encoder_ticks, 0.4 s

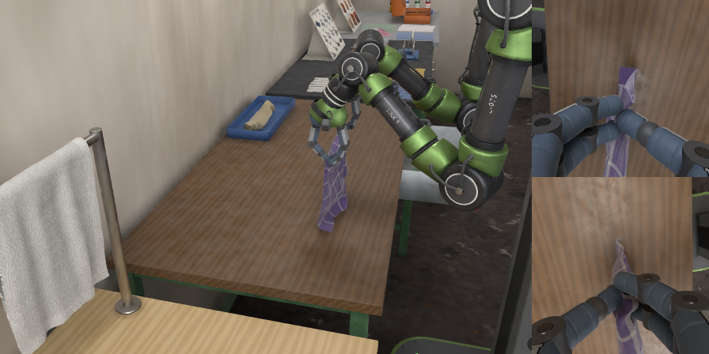R joints -16 -3 133 -12 -95 -165, 432 -142 1053, -5 0 -100, -100 7 5, 0, tips 0 -5 145, 12 4 146, -12 7 147. L joints -26 0 130 -16 -96 -160, 431 82 1053, -5 0 -100, 100 2 -5, 0, tips 0 7 143, 12 -6 145, -12 -6 144. Torso joints 723. Base. Camera 224 1233 1585, 28 -85 -45, -96 -30 -3
1865,2012,3565,1911,971,169,0,0,-5,145,12,4,146,-12,7,147,1753,2043,3530,1865,961,233,0,0,7,143,12,-6,145,-12,-6,144,723,0,0,2048

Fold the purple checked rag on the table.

1895,2071,3418,1937,1017,160,0,0,6,139,12,-4,143,-12,-4,142,1799,2098,3384,1906,1014,219,0,0,-2,139,12,0,142,-12,0,142,723,0,0,2048
